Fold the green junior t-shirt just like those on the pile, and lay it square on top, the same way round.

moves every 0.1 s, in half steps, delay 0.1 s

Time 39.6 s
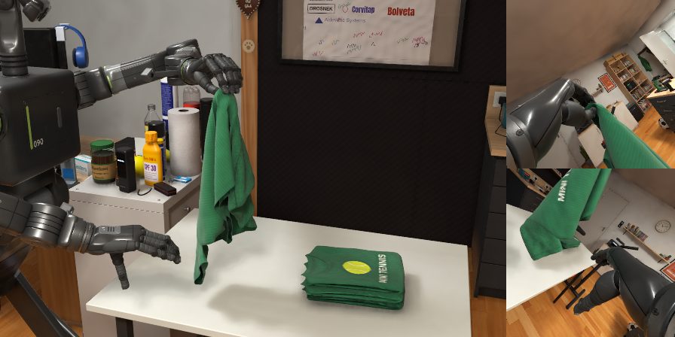C518 R446636507547588512586452517096t515488623i521606624m504606625r487607622l472604602e338568475 L482556553549556433467583545000t516455622i521440626m504443625r488448622l473445609e448553676

R502512486496508506500 L492514471502496499500
R502512486498508505500 L492514473
R501514488498508505500 L491514474501498502500
R501510488497508503500e512496501 L491512475501496502500
R501504493e504500500 L492506486
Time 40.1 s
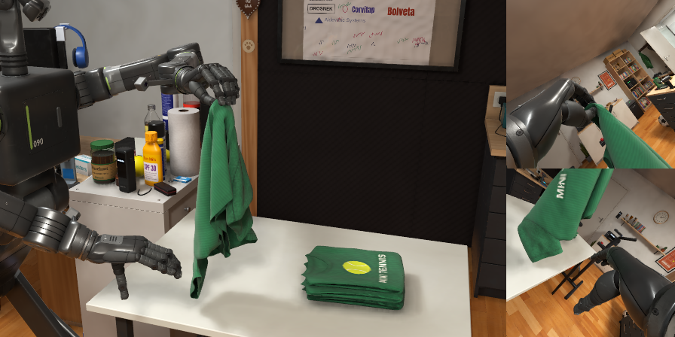C518 R447640502543590506589457511096t515488623i521606624m504606625r487607622l472604602e343564476 L481560545550557435465582545000t516455622i521440626m504443625r488448622l473445609e450554667

R499500498498502501500e500504500
L497496503
hold
hold
hold
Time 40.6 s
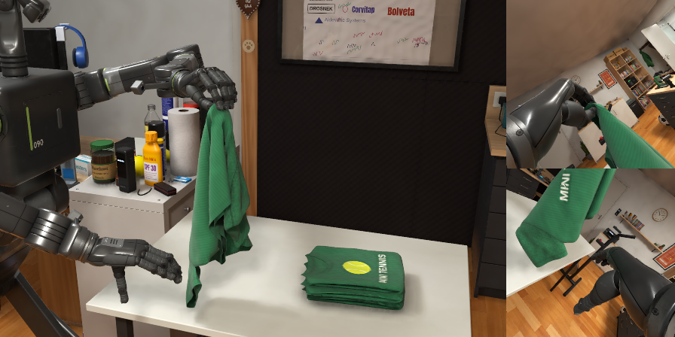C518 R447641501542591504590457510096t515488623i521606624m504606625r487607622l472604602e343565476 L480561543551557436464582545000t516455622i521440626m504443625r488448622l473445609e450555665

hold
hold
hold
hold
hold
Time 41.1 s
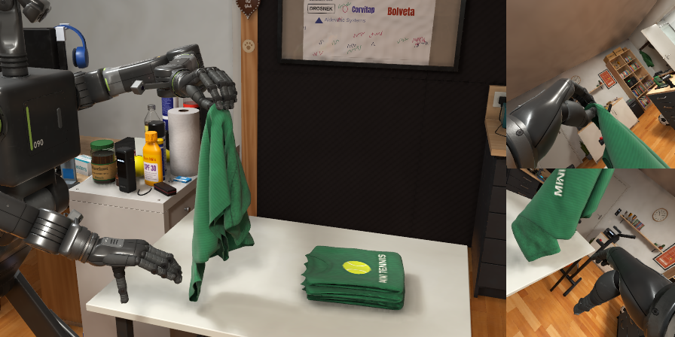C518 R447641501542591504590458510096t515488623i521606624m504606625r487607622l472604602e343565476 L480561543551557436464582545000t516455622i521440626m504443625r488448622l473445609e450555665

hold
hold
hold
hold
hold
